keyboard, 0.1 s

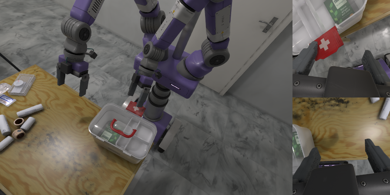R -209 491 415, -14 94 -31, -91 0 42, 94. L 55 540 437, -20 87 -45, -39 35 85, 94. Camera 695, 15 76 63, 98 -20 0

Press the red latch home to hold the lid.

L> w1
